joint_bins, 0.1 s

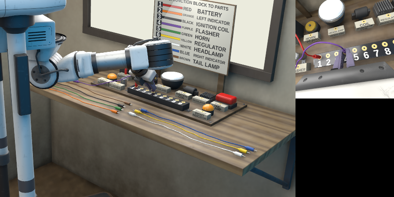R joints 35 102 -103 118 52 -58 79, 775 211 64, 62 23 -75, 35 -94 0, 10. Torso joints 627. Base. Camera -217 -1372 727, 49 80 -36, 86 -51 5

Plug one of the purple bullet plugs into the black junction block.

128 127 127 128 126 128 129 0 128 128 128 128
